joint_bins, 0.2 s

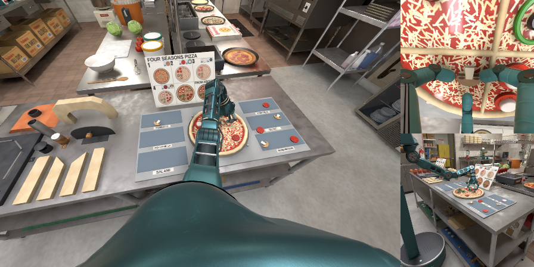R joints 18 53 54 -42 -106 -90, 591 -240 36, 7 -3 -100, 48 88 1, 43, tips 0 -30 136, 26 15 137, -26 15 136. Torso joints 626. Base. Head -10 55. Camera 102 -14 650, 56 -10 -82, -18 -98 0

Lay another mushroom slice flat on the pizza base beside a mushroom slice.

125 108 185 124 111 146 90 128 126 130 130 130 130 126 129 130 128 128 128 128 128 128
